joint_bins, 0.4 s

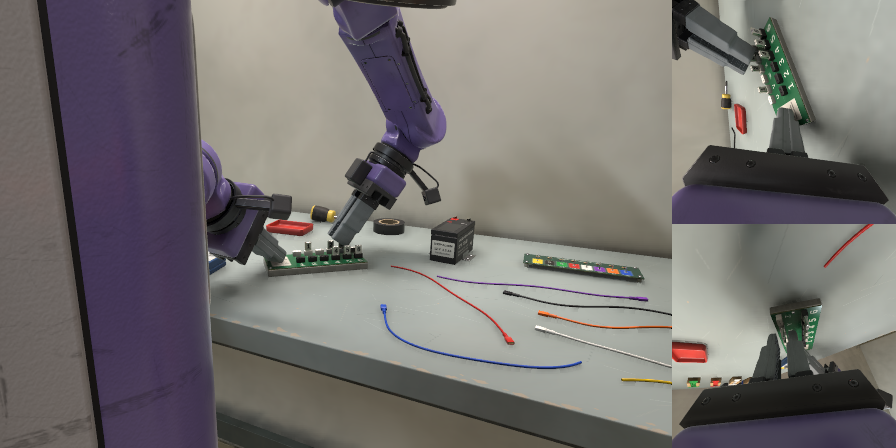R joints 106 11 -37 62 -145 99 5, 553 -400 42, 3 57 -82, -100 6 0, 15. L joints 72 -16 80 56 -126 -40 146, 536 -288 26, 49 -59 -64, -41 50 -77, 0. Torso joints 735. Camera -106 -162 236, 92 -32 -25, -33 -95 1

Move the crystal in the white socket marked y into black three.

128 127 128 128 129 127 128 0 128 128 128 128 128 128 127 0 128
